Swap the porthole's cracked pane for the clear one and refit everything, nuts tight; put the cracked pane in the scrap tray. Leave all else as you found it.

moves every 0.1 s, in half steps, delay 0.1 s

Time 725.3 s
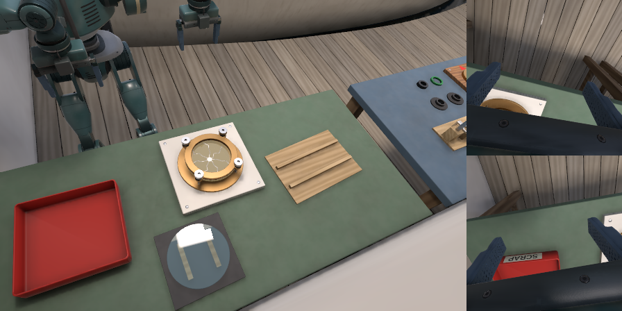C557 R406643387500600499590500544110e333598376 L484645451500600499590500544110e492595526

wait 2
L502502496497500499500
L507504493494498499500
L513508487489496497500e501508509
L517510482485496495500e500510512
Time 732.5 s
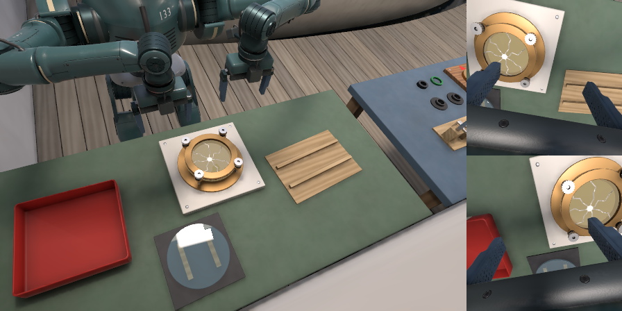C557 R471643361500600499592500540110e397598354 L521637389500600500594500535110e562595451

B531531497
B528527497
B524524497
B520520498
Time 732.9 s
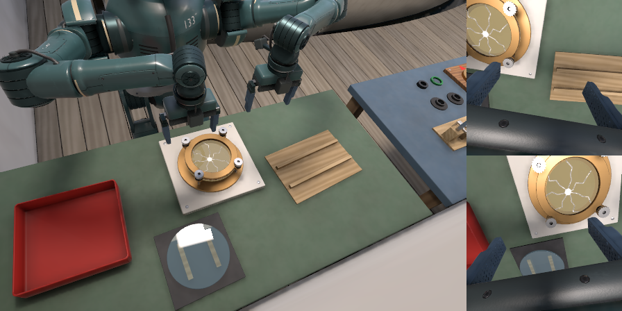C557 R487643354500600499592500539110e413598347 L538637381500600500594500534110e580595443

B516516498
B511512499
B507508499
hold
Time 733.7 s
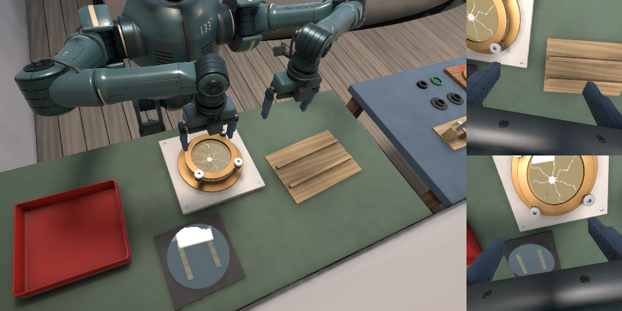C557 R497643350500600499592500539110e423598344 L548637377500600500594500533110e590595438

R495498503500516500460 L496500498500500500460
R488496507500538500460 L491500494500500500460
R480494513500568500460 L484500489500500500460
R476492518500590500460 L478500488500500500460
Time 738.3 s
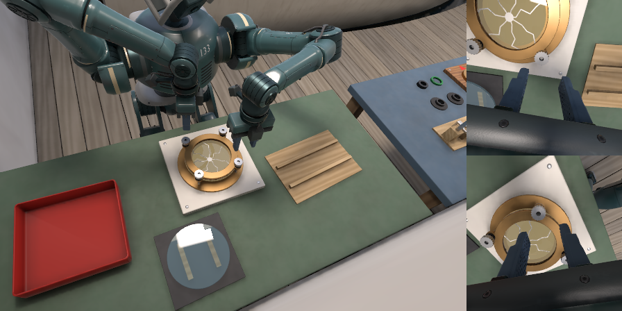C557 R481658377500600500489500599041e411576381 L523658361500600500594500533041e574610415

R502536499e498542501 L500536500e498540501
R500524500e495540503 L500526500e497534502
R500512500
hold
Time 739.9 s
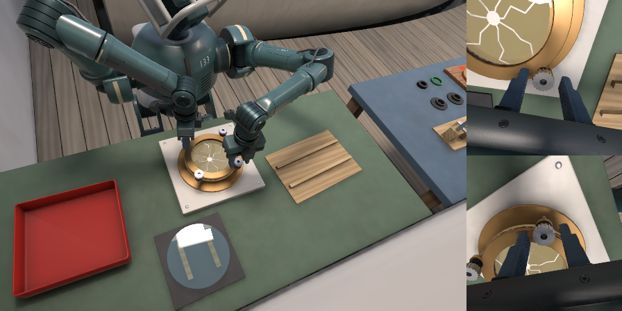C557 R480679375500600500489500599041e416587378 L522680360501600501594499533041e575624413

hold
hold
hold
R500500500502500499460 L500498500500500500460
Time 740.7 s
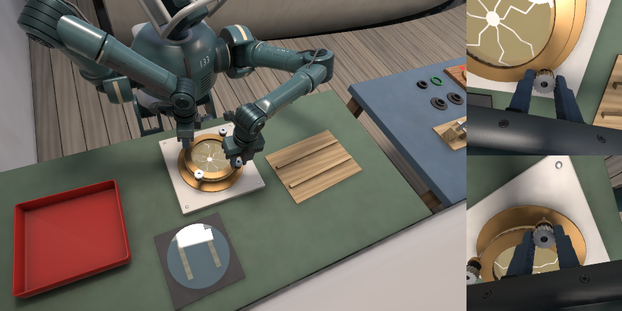C557 R480680375500600501489499599026e416587378 L522680360500600501594499533027e575624412

R500500500500444500500 L500500500500446500500e493482504
R500500500500412500500 L500500500500412500500
R500500500502388499500 L500500500500388500500
R500500500502376499500 L500500500500376500500e488472507
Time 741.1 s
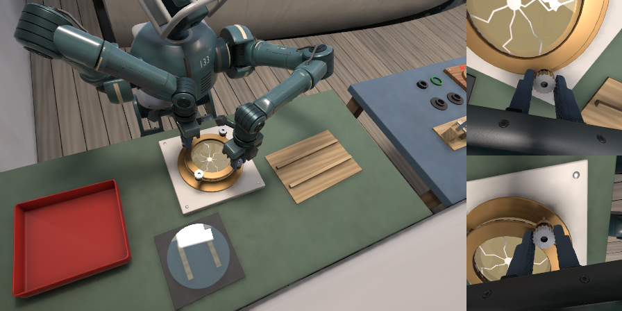C557 R480680375500600500446500584026e414590373 L522680360501600500570499571027e574622413

R500500500502374499500 L500498500500374500500
R502500499502376499500 L500498500500374500500
R502498499502376499500e491540459 L501498497500376500500e482468509
R502498499502376499500 L501498497500376500500
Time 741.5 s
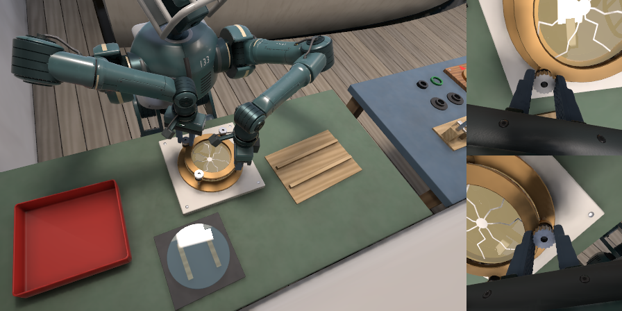C557 R480680375500600500401500511026e411598362 L522680360501600500489500599027e571616415

R502498499502374499500 L501498497500374500500
R502498499502374499500e496540467 L501498497500372500500e478466509
R502498499502374499500 L501498497500374500500
R502498499502376499500 L501498497498376501500
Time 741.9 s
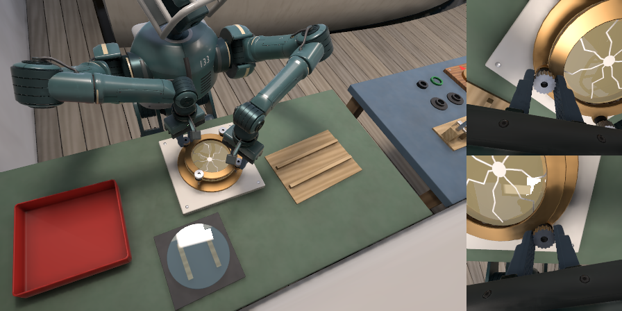C557 R480680375500600499429499430026e410607355 L522680360502600501415501553027e567609416

R503498498502374499500e501538476 L501498497498374501500e467464511
R504498500502376499500 L501498497498376501500
R504498500502376499500 L500498496498376501500
R504498500502374499500e503534482 L500498496498374501500e473476505
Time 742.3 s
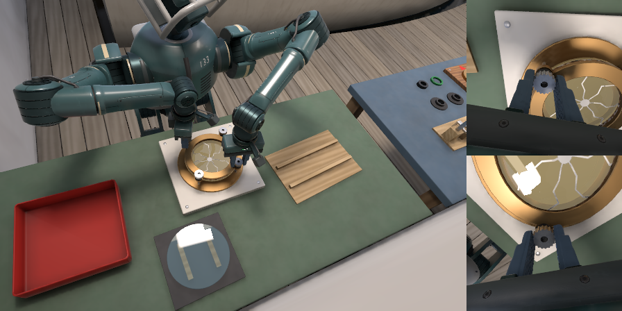C557 R479680375500600499510499400026e410615350 L522680360502600501405502468027e561602418

R503498501503374501500 L500498496498374501500e479484504
R503498501503374501500 L501498497498374501500e489492502
R503498501503374501500 L501498497498374501500e498498501
R503498501502374499500 L501498497498374501500e504502500
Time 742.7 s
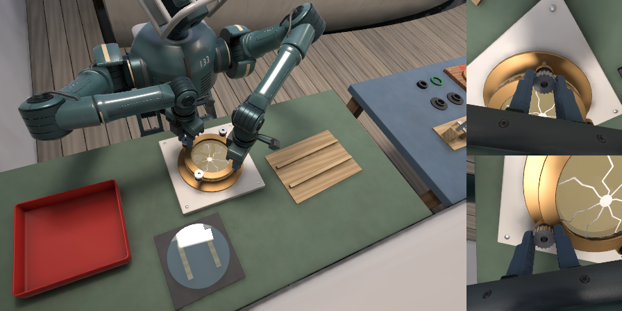C557 R480680374500600499584500445026e411622346 L522680360502600502466502406027e557599419

R503498501502372499500 L501498497498374501500
R503498501503374501500e507530489 L500496496498374501500
R503498501503384501500 L500496496497384499500
R503498501502422499500 L500496496497424499500
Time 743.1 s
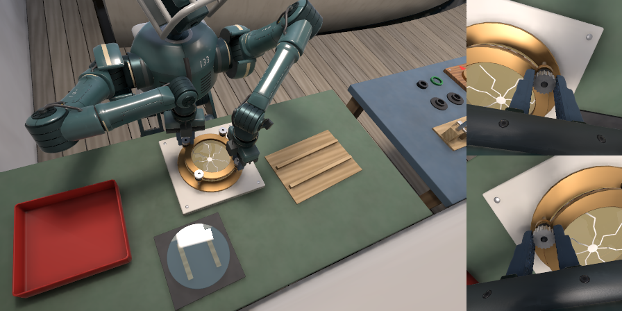C557 R480680374500600499595500531026e412629343 L522680360501600502552501414027e554597420

L501496497497470499500
R503498501500494500500
hold
R503498501500506500510 L500496496499506498510
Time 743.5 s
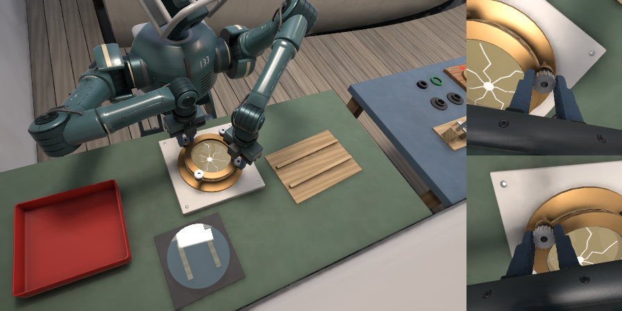C557 R480680375500600500585500552026e413632342 L522680360501600502570500429027e550594421

R503498501500528500509 L500498496499528498508
R501498502500556500500 L500500500500556500500
R498500501500586500500e494474509 L501502502500586500500
R498500501500610500500 L499500503500610500500
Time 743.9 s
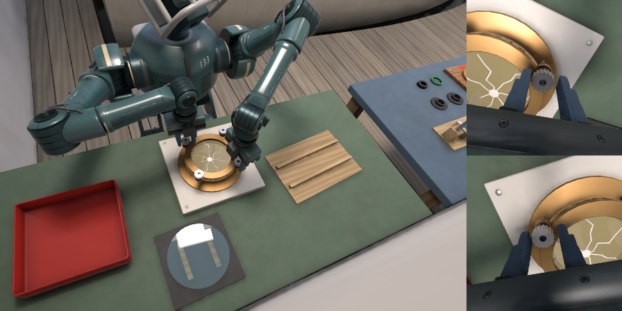C557 R480679374500600500596500528035e413630342 L522680360501600501549500413035e552596420

R500500500500622500500 L499500503500622500500
R500500500500624500500e496466517 L500502500502624499500
R500500500500626500500 L502502499502626499500
R500500500500626500500 L500500500500624500500
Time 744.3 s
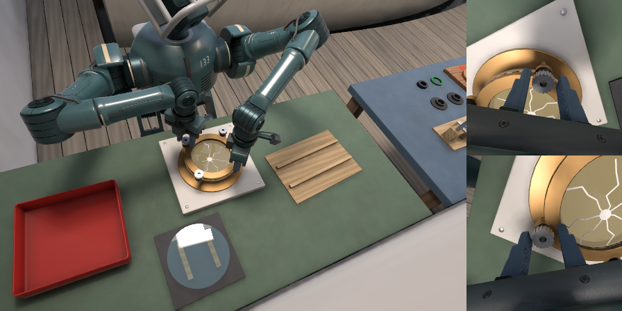C557 R480679374500600499584500445035e411624345 L522680360502600501465502406035e561602418

R500500500501626502500e497464518 L500500500500624500500
R501500502501626502500 L500500500500626500500
R500500500498624501500 L500500500500624500500
R500500500498624501500e498462523 L501500502500624500500e520528495
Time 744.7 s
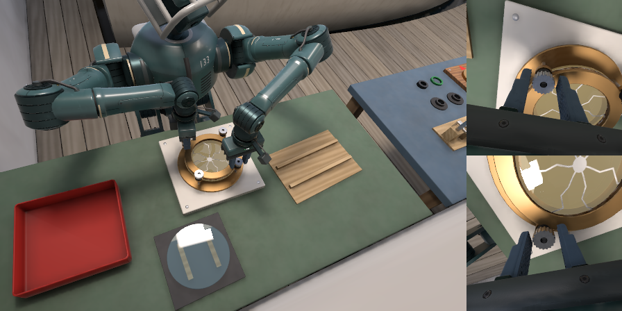C557 R480680375500600500509500400035e410616349 L522680360502600501405502469035e567610416

R500500500498626501500 L501502502500626500500
R498500501500626500500 L500500500500626500500
R500500500500626500500e499462529 L500502500500624500500
R500500500498626501500 L500500500500624500500
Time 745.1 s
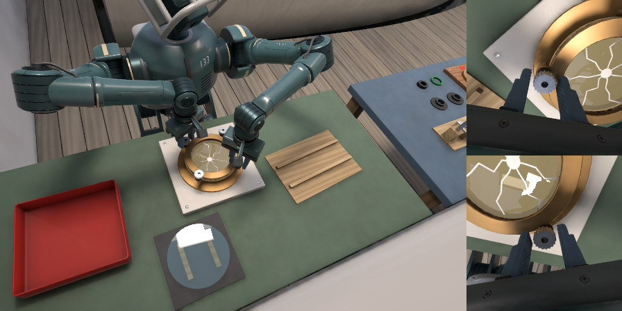C557 R480680374500600500428500430035e410609353 L522680360502600500416501554035e571616415

R501500502498624501500 L500500500500624500500e510522494
R500500500498624501500 L500500500500626500500
R500500500500624500500 L500502500500626500500
R500500500500626500500e508456547 L500502500500626500500
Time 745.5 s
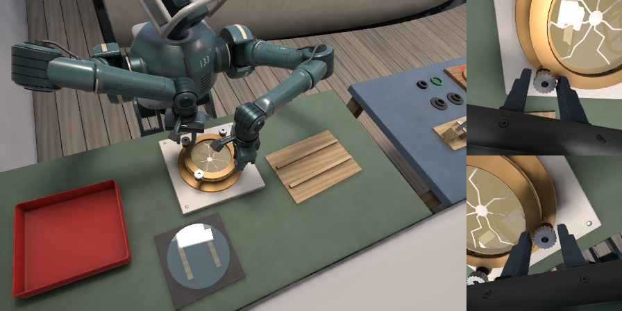C557 R480680374500600500401500512035e411601360 L522680360501600500490500599035e574621413

R498500501498626501500 L500500500500624500500
R500500500498624501500 L499500503500624500500e504518495
R500500500500624500500 L500500500500624500500
R500500500500616500500 L500500500500618500500
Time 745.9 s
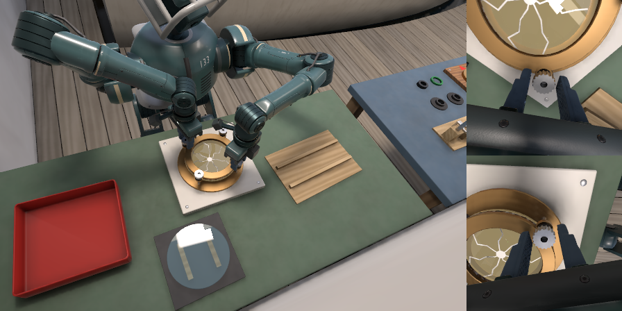C557 R480680375500600500447500585035e413592370 L522680360501600500570499571035e575627412

R500500500500576500500 L500500500500578500500
R500500500500530500500
R500500500
hold
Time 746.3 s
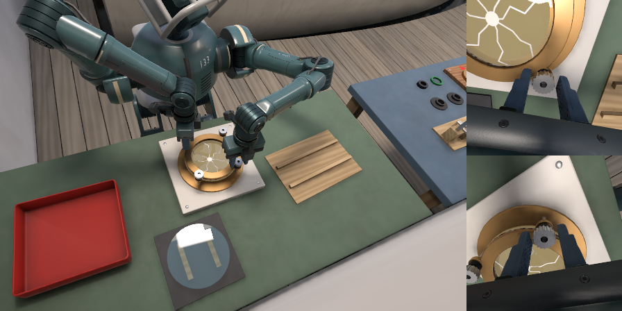C557 R480679374501600500490500599035e415587378 L522680360501600500594499533035e576630411

R500500500500494500484 L500500500500496500484
R500500500500472500500 L500500500500474500500
R500500500500444500500 L500500500500446500500
R500500500500412500500 L500500500500412500500e497480507
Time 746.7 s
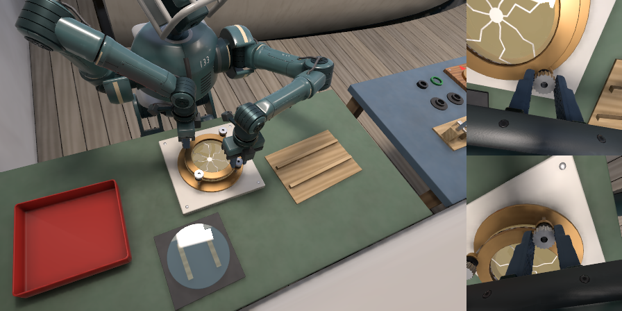C557 R480679375501600500477500597027e415587377 L522680360501600500590499544027e576630411

R500500500500390500500 L500500500502390499500
R500500500502378499500e487538449 L500500500502378499500
R500500500502374499490 L500500500500374500500
R500500500502374499500 L500500500500374500500e491472508
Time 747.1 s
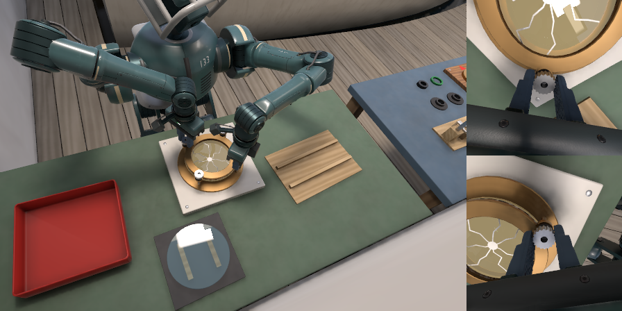C557 R480680375500600500415500553027e412594368 L522680360501600501533499594027e575626412

R502500499500374500500 L500500500500374500500
R502500499502374499500 L500500500500374500500
R502500499502374499500e495540465 L500500500500374500500e488470507
R502500499502376499500 L500500500500376500500
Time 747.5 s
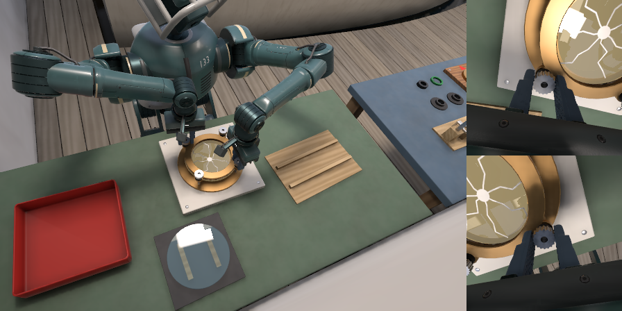C557 R480680375499600500406500467026e410603358 L522680360501600500447500585027e573621413

R502500499501376497500 L500500500500374500500
R502500499502374499500e499538472 L500500500500374500500e484470508
R502500499502374499500 L500500500500374500500
R502500499502374499500 L500500500500374500500
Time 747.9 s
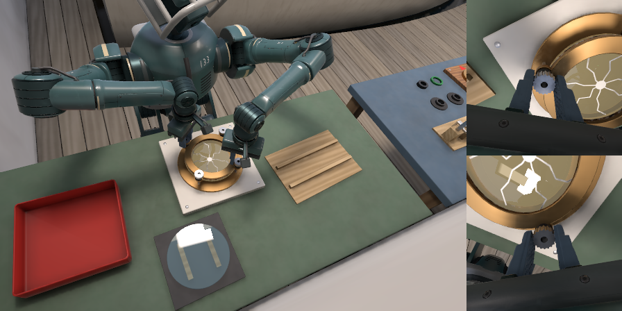C557 R479680375499600500466499406026e410611352 L522680360502600500401502512027e570615415

R502500499502374499500e501536478 L500500500500374500500e478466509
R502500499502374499500 L500500500500374500500
R502500499502374499500 L500500500500374500500
R503500501502374499500e502534485 L500500500500376500500e470466512
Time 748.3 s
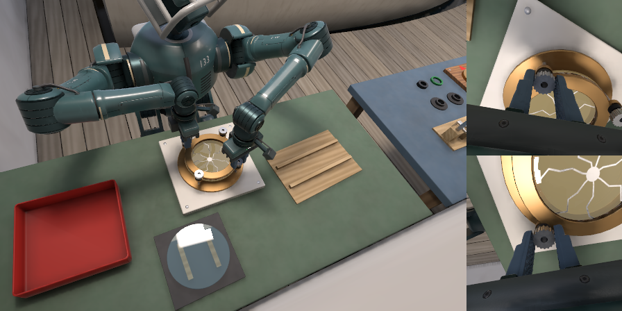C557 R479680375500600499553499415026e411618348 L522680360502600501429502429027e566608417

R503500501502376499500 L500500500498376501500
R502500499502374499500 L500500500498374501500
R502500499503374501500e506530487 L500500500498374501500
R500500500502374499500 L499500498498376501500
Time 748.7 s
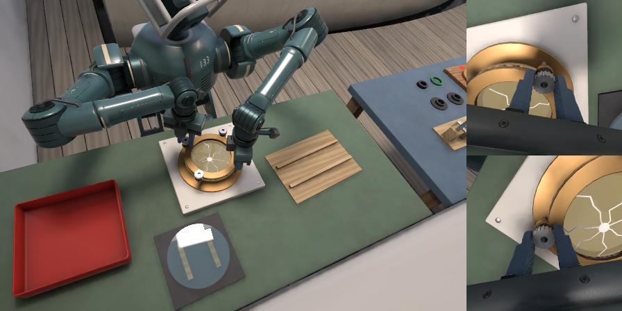C557 R480680375500600500599500487026e411626344 L522680360501600501510501401027e559601419

R500500500500384500500 L499500498500384500500
R500500500500424500500 L499500498500424500500
R500500500500470500500
hold
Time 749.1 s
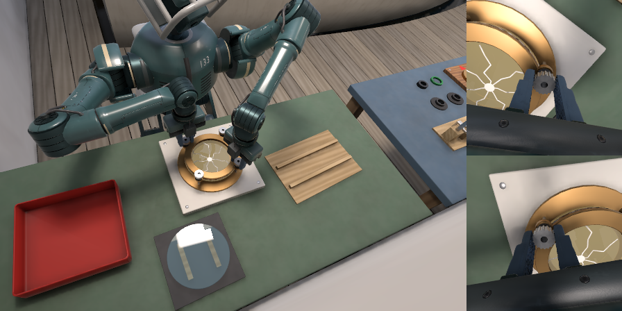C557 R480680375500600500586500551026e413632342 L522680360501600502570500428027e552595421

L499500498500500500500
R500500500500500500500
R500500500500504500510 L499500498498504501510
R500500500500526500509 L499500498498528501508
R500500500500554500500e497480507 L500500500500556500500
